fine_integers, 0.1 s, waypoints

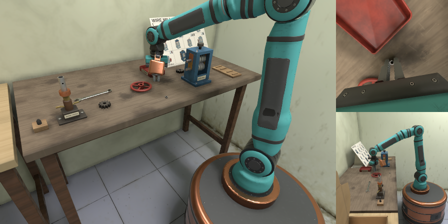R 515 395 813, -1 0 -100, -9 -100 0, 12. Base. Camera -460 533 1257, 81 -18 -55, -18 -98 4
51503,39454,81297,-31366,1408,99,1196,0,0,0

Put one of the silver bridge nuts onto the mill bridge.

51265,38687,85135,-31434,1393,106,0,8,-36,0
